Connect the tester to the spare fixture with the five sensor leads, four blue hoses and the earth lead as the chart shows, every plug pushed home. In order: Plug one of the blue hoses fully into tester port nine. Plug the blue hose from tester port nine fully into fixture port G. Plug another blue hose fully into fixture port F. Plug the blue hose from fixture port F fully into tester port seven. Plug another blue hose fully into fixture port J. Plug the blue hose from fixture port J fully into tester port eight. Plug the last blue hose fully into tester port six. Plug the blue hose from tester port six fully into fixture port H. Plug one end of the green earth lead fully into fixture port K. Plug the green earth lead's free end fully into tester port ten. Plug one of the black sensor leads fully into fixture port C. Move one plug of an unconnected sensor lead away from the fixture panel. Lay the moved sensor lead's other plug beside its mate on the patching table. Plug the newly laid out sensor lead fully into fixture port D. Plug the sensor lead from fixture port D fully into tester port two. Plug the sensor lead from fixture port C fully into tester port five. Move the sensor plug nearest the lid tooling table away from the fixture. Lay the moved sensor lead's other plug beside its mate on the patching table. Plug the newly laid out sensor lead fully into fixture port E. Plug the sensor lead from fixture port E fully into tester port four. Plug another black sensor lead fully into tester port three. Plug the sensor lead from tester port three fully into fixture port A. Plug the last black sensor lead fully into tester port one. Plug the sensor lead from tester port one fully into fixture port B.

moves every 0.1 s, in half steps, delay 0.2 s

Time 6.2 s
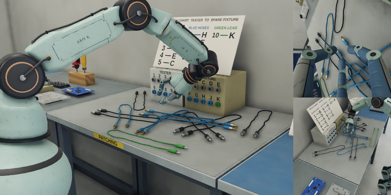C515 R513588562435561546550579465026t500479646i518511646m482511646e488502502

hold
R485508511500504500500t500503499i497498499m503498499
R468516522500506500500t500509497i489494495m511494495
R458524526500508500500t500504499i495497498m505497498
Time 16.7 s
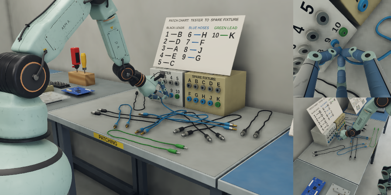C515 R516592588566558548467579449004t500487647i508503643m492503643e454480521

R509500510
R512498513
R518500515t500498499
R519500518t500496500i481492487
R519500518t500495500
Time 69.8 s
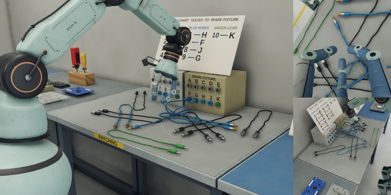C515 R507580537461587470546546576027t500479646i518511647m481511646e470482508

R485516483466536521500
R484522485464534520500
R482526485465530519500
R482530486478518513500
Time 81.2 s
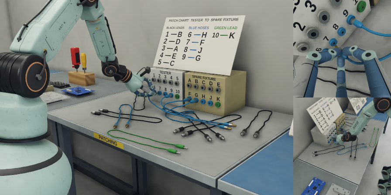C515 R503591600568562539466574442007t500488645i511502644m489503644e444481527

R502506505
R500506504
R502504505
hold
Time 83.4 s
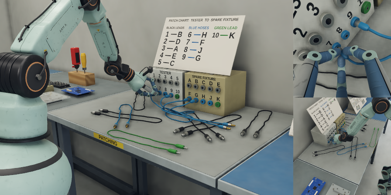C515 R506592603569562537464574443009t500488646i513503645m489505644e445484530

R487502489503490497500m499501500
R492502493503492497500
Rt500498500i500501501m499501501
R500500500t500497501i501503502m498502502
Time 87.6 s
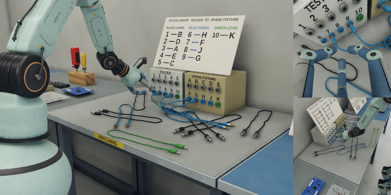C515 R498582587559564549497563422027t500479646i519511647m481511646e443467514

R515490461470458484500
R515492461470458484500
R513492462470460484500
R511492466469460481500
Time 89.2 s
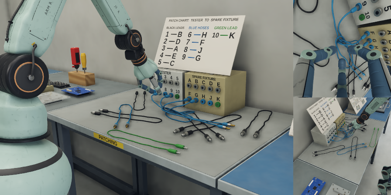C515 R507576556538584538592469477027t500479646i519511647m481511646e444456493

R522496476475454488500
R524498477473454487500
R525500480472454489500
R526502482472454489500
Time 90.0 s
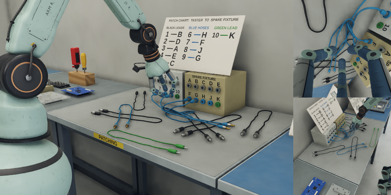C515 R517576546531591526574460554027t500479646i519511647m481511646e448457491

R527502491470458488500
R526504489468458490500
R525504490468458490500
R527504491468458490500
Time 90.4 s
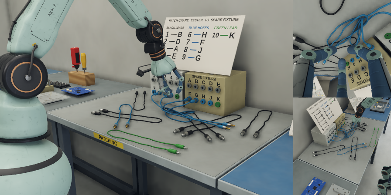C515 R523577543532594515548470582027t500479646i519511647m481511646e451460494

R527504491465460491500
R528504489463460490500
R528504489465462491500
R528504489465462491500
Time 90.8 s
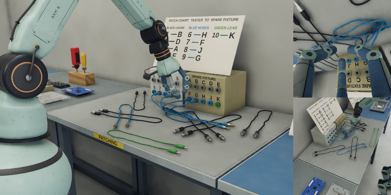C515 R529577541536593503517491598027t500479646i519511647m481511646e454463497

R528506489463462490500
R530504490462464492500
R530506490460464493500
R530506488461466491500
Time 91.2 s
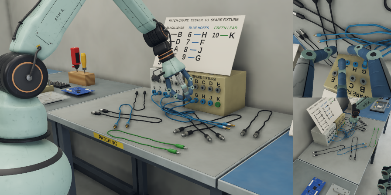C515 R535578538543590489487518598027t500479646i519511647m481511646e457466501

R533506487458466492500
R535506488458466492500
R536510486456468491500
R536514484455470493500
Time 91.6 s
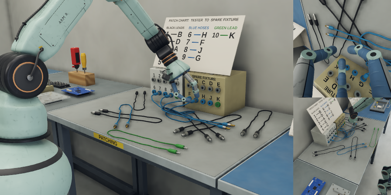C515 R542579535552582476464547581027t500478646i519511647m481511646e460471505

R539520483455470495500
R539526483458472497500
R534530483463478496500
R527530487478488496500
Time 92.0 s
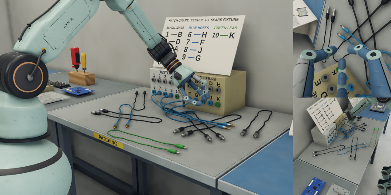C515 R551582531563569464450571550027t500478646i519511647m481511646e465479510

R519530490
R511518494
R503506497500500500500
hold
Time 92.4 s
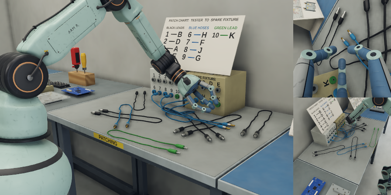C515 R557588528568562460447579532027t500478646i519511647m481511646e470486513

hold
R519508490
R538518478t500506498i492495497m508495497
R547526473t500502500i498499500m502499500
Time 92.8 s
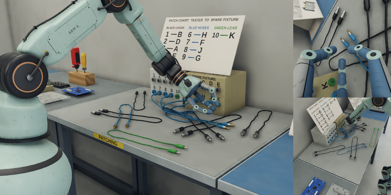C515 R558589528568562460447579532027t500478646i519511647m481511646e470487513

R547530473t500508497i489494495m511494495
R536530480t500498501i501501501m498501501
R524530488t500498501i503502501
R513530494m495503503
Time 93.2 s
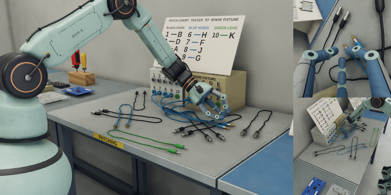C515 R568595522567562459447579532013t500484645i512507644m488507644e476493512

R503528497
R500518500
Ri503506503
Ri503511504
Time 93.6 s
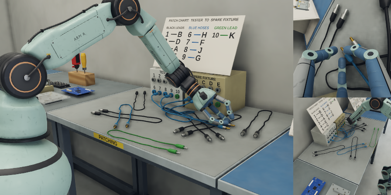C515 R570600521567562459447579532019t500481646i515502644m484509647e479498512

Ri504513504
Ri504515504
R497508501i504516504
R492508505i504517504
R486508508i505518504
R484508509i505520504
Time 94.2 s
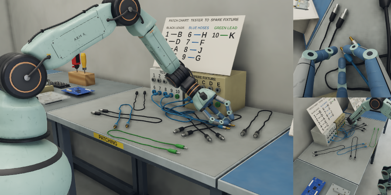C515 R570600521567562459447579531020t500481646i516501645m483509647e479498512

R489506506i505521504
R497504501i506519504
R501510496i506517503
R501518496
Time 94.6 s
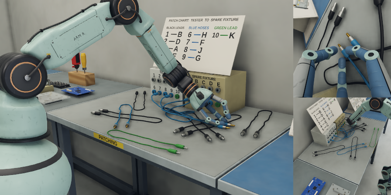C515 R567600523567562459447579531021t500481646i515509646m483509647e478497513

Ri507514503
hold
Rm499502500
R501514496i507514503
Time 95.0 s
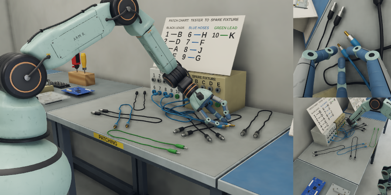C515 R567600523567562459447579531021t500481646i515510646m484508646e478498513

Rm499503500
Ri508514503m499503501
Rt500508500i501500500m515493495
Ri490493499m519491489
Ri482490488m519491488
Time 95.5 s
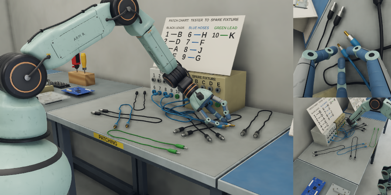C515 R567600523567562459447579531021t500481646i516510646m483508646e478498513

Ri479494488m518491486
Rm519494486
Ri481498489m520498486
Rm519500488
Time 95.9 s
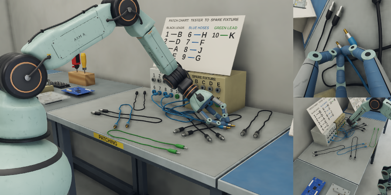C515 R567602523567562459447579532006t500488646i513500644m493499640e478498513

Rm518501489
Ri481497489
hold
hold
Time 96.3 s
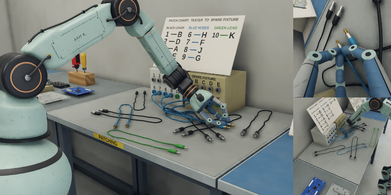C515 R567602523567562459447579532006t500487647i513501644m494497639e479498513

R503498499t500493500i506508503m486513509
R503492499i508509503m483515509
R500490500i508511503m482517509
R498492499i506511503m494507503
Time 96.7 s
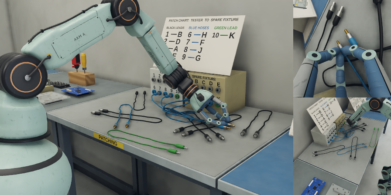C515 R568601522567562459447579532010t500484647i513503644m491502643e478498513

Ri504510502m500502500
R500502500m503500499
R500508500i502505501m503499499
R500514500i501505501m502498499
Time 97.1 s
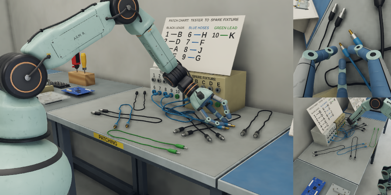C515 R568600522568562460447579532027t500480647i519511647m480512648e478496512

R500518500
R501520498i500506501
R503518499i500508501m502502500
R503516497
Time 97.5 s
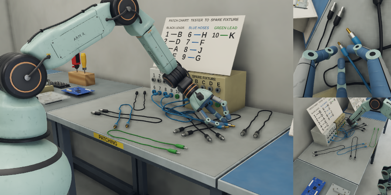C515 R567601523567562459447579531024t500480647i519508647m482508646e478497513

Rm502505501
Ri499511502
Rm501507501
Ri499512502
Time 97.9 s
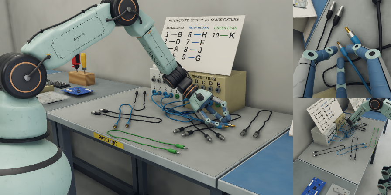C515 R567601523567562459447579531023t500480647i519506646m483506646e478498513

Rt500508500i499504500m516495495
Ri488497499m520493489
Ri482494493m520492489
Rm517492487
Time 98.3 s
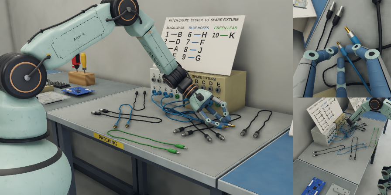C515 R567602523567562459447579531015t500484647i518505646m488504645e478498513

Rm518493486
Ri488503496
Rt500502499i488505496
Rt500503499i488505497
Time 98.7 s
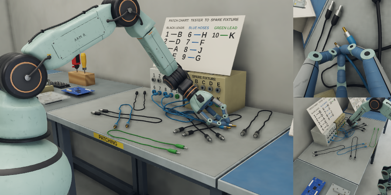C515 R568602523567562459447579532006t500487647i514497644m494501641e479499513

Rt500504498
Ri488506497
hold
hold
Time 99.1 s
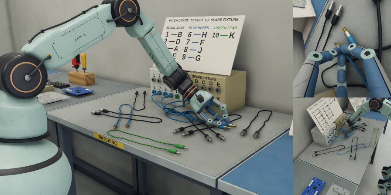C515 R568602523568562459447579532005t500488647i514497644m495502641e479499513

R500488500
R500468500
R497452501t500499501
R496448500t500498501
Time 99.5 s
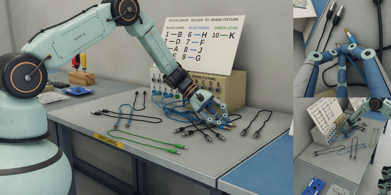C515 R568601523567562460447579532005t500489646i515498644m495503641e478498513

R497466501t500497502
Rt500497501
hold
R500500500t500501499
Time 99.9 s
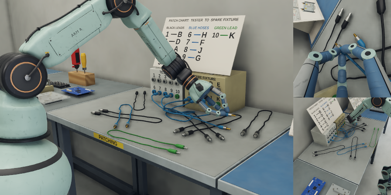C515 R567592523568562460447579532006t500487647i515498644m495503641e476491511

R501498498
R512500485
R526504472
R533518466
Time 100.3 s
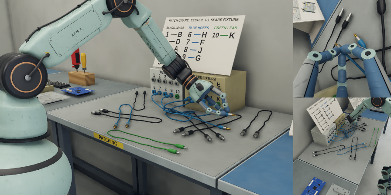C515 R567592523568562460447579532006t500487647i515498644m495503641e476491511

R530532467
R519538479
R505536493
R500522500
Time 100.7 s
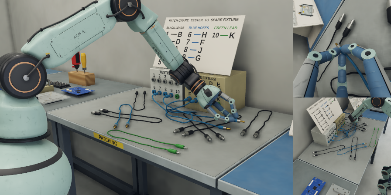C515 R574597516567562459447579532006t500487647i515498644m495503641e480494508

R500508500
hold
hold
R500498500i493500498m513494490
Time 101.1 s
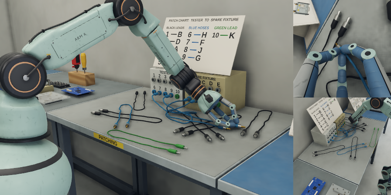C515 R574601515568562460447579532006t500488647i515498644m495503641e481498509

R502494501i497501499m504498497
R502492501t500499500i501501500m499501500
R498488499t500496500i503502500m497502500
R487480506t500494500i504503500m496503500
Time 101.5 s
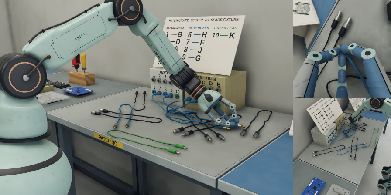C515 R574600515567562460447579532006t500488647i516497644m495503641e481497509

R475470516t500492500i504507501m491505503
R463462524i501509502m491505504
R458460525i500508502m492504504
R473474515i500506502m495503503
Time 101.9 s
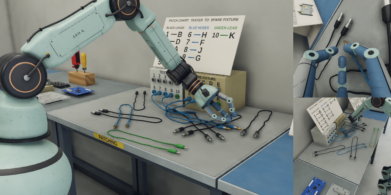C515 R570595518568562460447579532018t500480647i519502645m489506642e479494509

Ri500503501m497502502
hold
Ri500501500
hold
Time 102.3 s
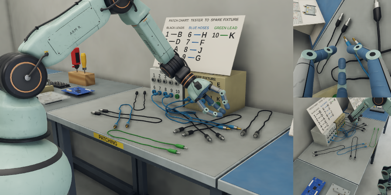C515 R565590520568562460447579532025t500478647i519510647m483510646e474488510

hold
R513508494500510500500t500503499i496499499m503499499
R524516488500520500500t500508497i490495496m509495496
R529522486500522500500t500504498i496498498m504498498
R529526486500520500500t500507497i491494495m509495496
